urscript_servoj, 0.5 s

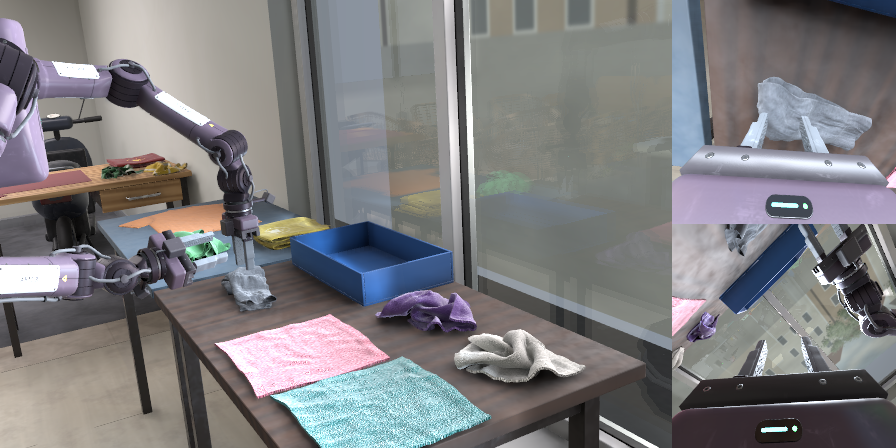R joints -29 17 -40 108 32 16 39, 417 -57 177, 98 19 0, -16 79 60, 50. L joints 85 18 -126 66 -53 10 -32, 549 157 65, 0 0 -100, 9 -100 0, 46. Torso joints 848. Base. Camera 46 -1353 544, 44 87 -25, 88 -47 -8
servoj([-0.5014, 0.2921, -0.6901, 1.8888, 0.5581, 0.2756, 0.6730]) # right
rq_move(140) # right
servoj([1.4878, 0.3146, -2.1973, 1.1550, -0.9313, 0.1731, -0.5590]) # left
rq_move(149) # left
set_torso([0.848])
set_base([0.000, 0.000, 0.0000])

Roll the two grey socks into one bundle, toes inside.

servoj([-0.4587, 0.3309, -0.7529, 1.8842, 0.6373, 0.2533, 0.3143]) # right
servoj([1.5692, 0.3366, -2.1716, 1.2566, -0.9892, 0.1762, -0.5099]) # left
rq_move(145) # left
set_torso([0.847])
set_base([0.000, 0.000, -0.0002])
